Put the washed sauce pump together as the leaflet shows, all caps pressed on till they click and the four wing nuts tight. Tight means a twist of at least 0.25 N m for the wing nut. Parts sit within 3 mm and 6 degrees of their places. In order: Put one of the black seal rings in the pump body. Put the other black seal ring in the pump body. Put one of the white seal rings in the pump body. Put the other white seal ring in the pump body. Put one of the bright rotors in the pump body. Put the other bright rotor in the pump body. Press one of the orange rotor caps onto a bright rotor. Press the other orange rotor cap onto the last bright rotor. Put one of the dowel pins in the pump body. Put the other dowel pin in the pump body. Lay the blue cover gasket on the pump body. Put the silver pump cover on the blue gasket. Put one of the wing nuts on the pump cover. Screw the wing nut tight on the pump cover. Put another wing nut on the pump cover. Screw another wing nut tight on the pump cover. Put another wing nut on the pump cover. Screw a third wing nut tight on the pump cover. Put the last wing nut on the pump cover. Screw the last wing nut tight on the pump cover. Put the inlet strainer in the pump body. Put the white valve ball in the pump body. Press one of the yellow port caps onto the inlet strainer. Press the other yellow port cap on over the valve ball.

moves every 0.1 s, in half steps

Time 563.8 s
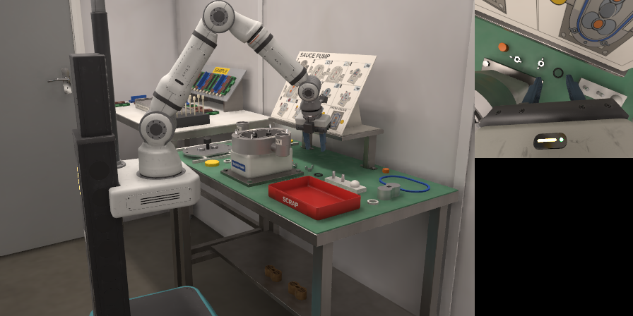C516 R567610659514595528586502450046e487494639

R513590495505492496500
R504562499
R499530498
R498510501499500498500
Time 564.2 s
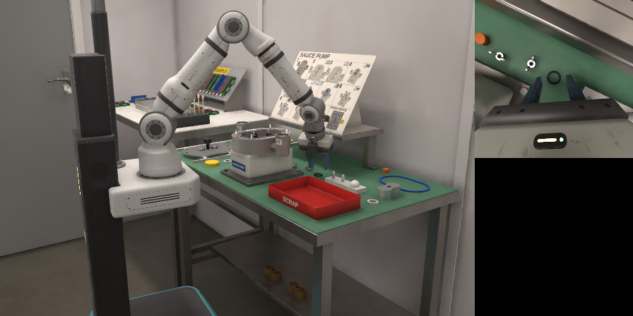C516 R568624658515594531588502453046e496500638

hold
hold
R502516506
R503530509
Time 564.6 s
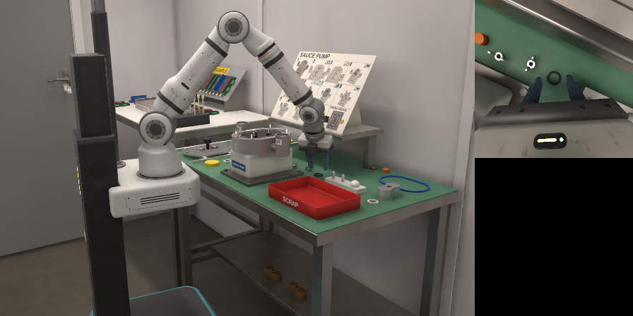C516 R568625658516594531588501453046e497501639

R506532511
R503522508500500500478
hold
hold
